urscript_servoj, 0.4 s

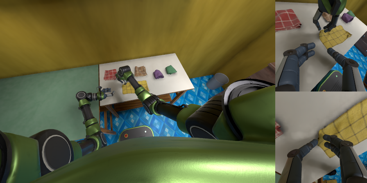R joints -24 26 68 18 -63 140, 625 33 52, 3 -11 -99, -53 -84 8, 14, tips 0 -17 146, 12 13 147, -12 15 147. L joints 19 0 94 74 -109 32, 517 151 107, 53 -63 -56, -64 -74 23, 32, tips 0 25 146, 12 -24 146, -12 -24 147. Torso joints 647. Base. Head -11 63. Camera 96 -11 853, 44 -9 -89, -19 -98 0
servoj([-0.4103, 0.4608, 1.1916, 0.3143, -1.1048, 2.4501]) # right
rq_move(226) # right
set_thumb([0.000, -0.017, 0.146]) # right
set_index([0.012, 0.013, 0.147]) # right
set_middle([-0.012, 0.015, 0.147]) # right
servoj([0.3286, -0.0003, 1.6325, 1.2845, -1.9062, 0.5545]) # left
rq_move(191) # left
set_thumb([0.000, 0.025, 0.146]) # left
set_index([0.012, -0.024, 0.146]) # left
set_middle([-0.012, -0.024, 0.147]) # left
set_torso([0.647])
set_base([0.000, 0.000, 0.0000])
set_head([-0.1917, 1.0984])

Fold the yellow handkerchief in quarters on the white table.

servoj([-0.4128, 0.4419, 1.2033, 0.2416, -1.0514, 2.6467]) # right
rq_move(182) # right
set_thumb([0.000, -0.027, 0.146]) # right
set_index([0.012, 0.026, 0.147]) # right
set_middle([-0.012, 0.026, 0.147]) # right
rq_move(190) # left
set_thumb([0.000, 0.026, 0.146]) # left
set_base([0.000, 0.000, 0.0003])
set_head([-0.1933, 1.0984])
